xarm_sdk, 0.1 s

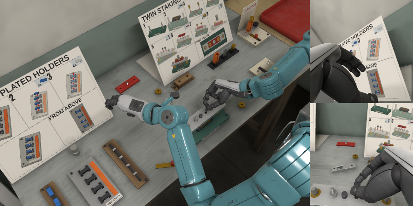R 413 74 124, 15 60 -79, 97 -25 0, 1, tips 15 36 124, 16 59 125, 7 45 63. L 563 331 171, 54 10 -84, -70 -51 -50, 49, tips 15 -15 124, 21 -79 125, 4 -79 125. Base. Camera 29 614 1006, 46 -37 -81, -64 -77 -2
right.set_servo_cartesian([412.7, 74.4, 123.6, -179.8, -37.9, 75.4])
right.set_gripper_position(8)
right.move_thumb(15.1, 36.3, 124.2)
right.move_index(15.7, 59.3, 124.9)
right.move_middle(6.5, 45.1, 62.7)
left.set_servo_cartesian([563.2, 331.4, 170.6, -149.1, -12.0, -60.8])
left.set_gripper_position(437)
left.move_thumb(14.9, -14.8, 124.3)
left.move_index(20.7, -79.5, 125.5)
left.move_middle(4.5, -79.0, 125.3)
base.move(0.0, 0.0, 0.0)

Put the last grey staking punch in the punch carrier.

right.set_servo_cartesian([411.3, 74.8, 120.7, -179.7, -37.9, 75.4])
right.set_gripper_position(2)
right.move_thumb(16.1, 46.8, 120.8)
right.move_index(17.7, 49.8, 122.0)
right.move_middle(6.4, 44.6, 63.3)
left.set_gripper_position(442)
left.move_thumb(15.0, -14.5, 124.3)
left.move_index(20.7, -79.7, 125.5)
left.move_middle(4.5, -79.1, 125.3)
base.move(0.1, -0.1, 0.0)
